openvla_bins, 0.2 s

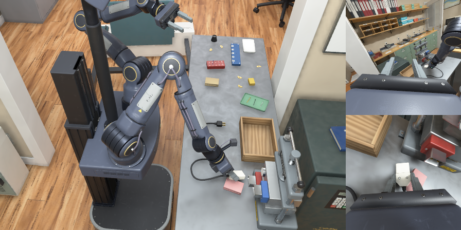R 248 243 1295, 59 62 51, 23 48 -85, 38. L 51 -369 1289, 76 53 -39, -63 74 -22, 48. Base. Camera 1148, 0 -67 -74

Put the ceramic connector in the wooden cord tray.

128 128 127 128 128 128 0 128 128 128 128 128 128 112 128 128 128
